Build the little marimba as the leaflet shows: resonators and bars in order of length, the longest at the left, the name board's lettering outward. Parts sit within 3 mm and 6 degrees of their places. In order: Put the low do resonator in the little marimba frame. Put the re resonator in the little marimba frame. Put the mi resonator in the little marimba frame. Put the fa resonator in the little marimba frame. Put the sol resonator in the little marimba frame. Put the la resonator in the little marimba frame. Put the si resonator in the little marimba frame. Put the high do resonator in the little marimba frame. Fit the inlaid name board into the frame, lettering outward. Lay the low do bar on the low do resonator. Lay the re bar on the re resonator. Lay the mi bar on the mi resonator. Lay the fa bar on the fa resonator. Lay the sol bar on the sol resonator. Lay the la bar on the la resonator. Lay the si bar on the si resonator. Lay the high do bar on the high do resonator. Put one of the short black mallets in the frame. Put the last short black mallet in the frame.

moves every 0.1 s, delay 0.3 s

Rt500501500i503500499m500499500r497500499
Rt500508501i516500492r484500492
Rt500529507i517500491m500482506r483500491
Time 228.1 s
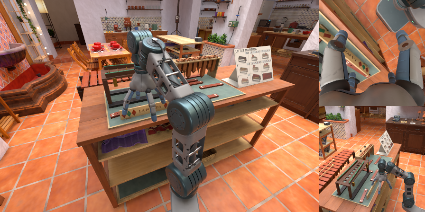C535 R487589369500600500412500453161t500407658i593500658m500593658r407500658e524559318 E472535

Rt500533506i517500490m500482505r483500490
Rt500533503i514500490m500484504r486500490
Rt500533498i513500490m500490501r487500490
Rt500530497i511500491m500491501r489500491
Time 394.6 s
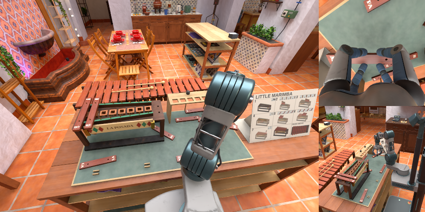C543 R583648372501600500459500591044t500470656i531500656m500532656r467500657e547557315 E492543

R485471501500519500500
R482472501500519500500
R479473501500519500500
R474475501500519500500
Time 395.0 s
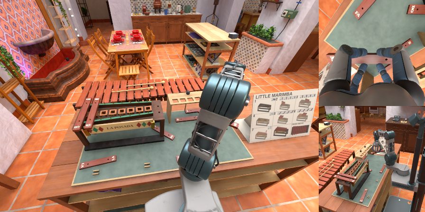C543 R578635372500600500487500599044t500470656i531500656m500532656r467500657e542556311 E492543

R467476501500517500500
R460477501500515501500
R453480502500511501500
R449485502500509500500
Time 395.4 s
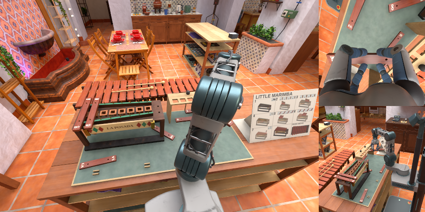C543 R566624373501600500514500599044t500470656i531500656m500532656r467500657e535556307 E492543

R445491502500507500500
R444495501499506500500
R445498501499505501500
R444499502500504501500
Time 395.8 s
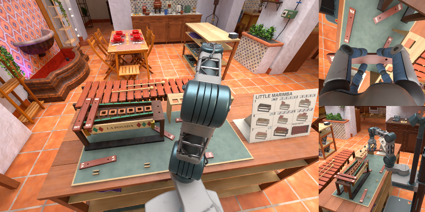C543 R545618373500600500529499596044t500470656i531500656m500532656r467500657e527555303 E492543

R444500502500504500500i474499487m499473487r529499486
R444501502500504500500i474499487m499473487r529499486
R445501502500504500500i474499487m499473487r529499486
R445500502501505501500i474499488m499473488r529499486
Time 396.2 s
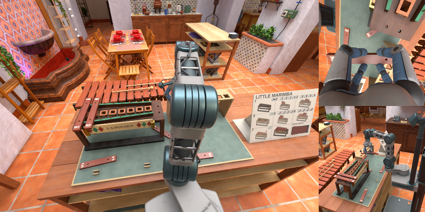C543 R521617374500600500536500593044t500470656i531500656m500532656r467500657e520556302 E492543

R444500502501505501500t500518493i474499488m499473488r529499486
R445500502500504500500i474499488m498473488r529499486
R445500502500504500500i474499488m498473488r529499486
R444500502500505500500i474499487m498473487r529499486
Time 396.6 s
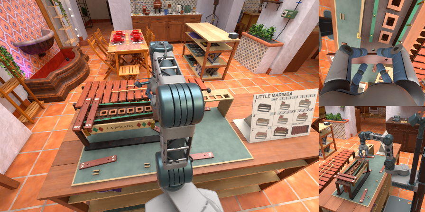C543 R497617374500600500543500590044t500470656i531500656m500532656r467500657e512556304 E492543

R444500502501505501500i474499487m498473487r529499486
R445500502501504501500i474499488m498473488r529499486
R445500502500504501500i474499488m498473488r529499486
R445500502500504500500i474499488m498473488r529499486
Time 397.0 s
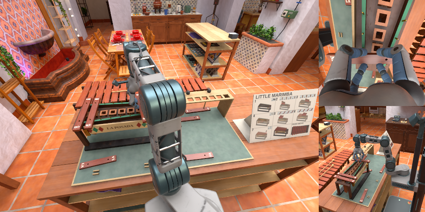C543 R473617375500600500549500587044t500470657i531500656m500532656r467500657e502559309 E492543

R444500502500505500500i474499488m498473488r529499486
R445499503501505500500i474499488m498473488r529499486
R447499503501504501500i474499488m498473488r529499486
R451501502500504501500i474499488m498473488r529499486
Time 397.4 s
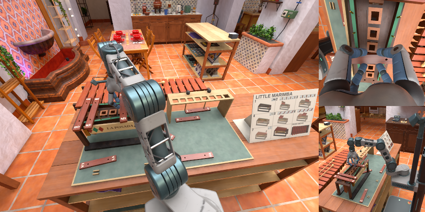C543 R450618375500600499555500584044t500470657i531500656m500532656r467500657e490565317 E492543

R465505501i474499488m498473488r529499486
R480509501i474499488m498473488r529499486
R492506501500501501500i474499488m498473488r529499486
Ri474499488m498473488r529499486
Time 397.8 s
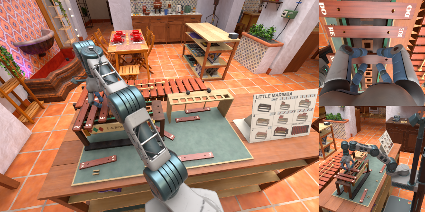C543 R430619376501600500559500581044t500470657i531500656m500532656r467500657e476578326 E492543

Ri474499488m498473488r529499486
Ri474499488m498473488r529499486
Ri474499488m498473488r529499486
Ri474499488m498473488r529499486
